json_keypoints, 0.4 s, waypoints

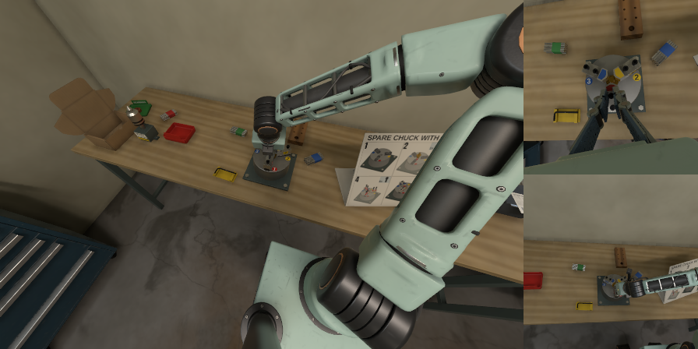R 419 261 1002, 42 7 -91, 19 -98 1, 12. Base. Camera -13 156 1516, 52 17 -84, 31 -95 0
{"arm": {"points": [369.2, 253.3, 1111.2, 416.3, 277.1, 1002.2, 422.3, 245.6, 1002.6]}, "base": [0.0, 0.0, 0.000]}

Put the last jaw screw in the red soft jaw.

{"arm": {"points": [369.1, 253.5, 1094.7, 417.3, 271.6, 985.9, 421.1, 251.6, 986.1]}, "base": [0.0, 0.1, 0.000]}
